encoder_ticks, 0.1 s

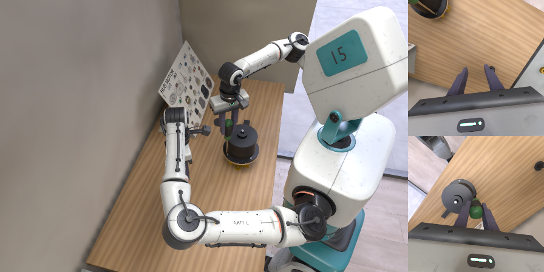R joints 115 15 -94 89 -67 93 -71, 428 -20 239, 1 0 -100, 58 82 1, 33. L joints 115 45 -99 98 109 -97 103, 459 220 227, 0 0 -100, -77 64 0, 50. Torso joints 373. Base. Camera 54 625 1052, 40 -52 -75, -82 -57 -4
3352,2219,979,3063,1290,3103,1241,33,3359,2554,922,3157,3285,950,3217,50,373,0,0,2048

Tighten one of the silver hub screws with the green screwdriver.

3345,2220,975,3065,1287,3098,1241,0,3358,2553,922,3154,3286,949,3216,50,373,0,0,2048
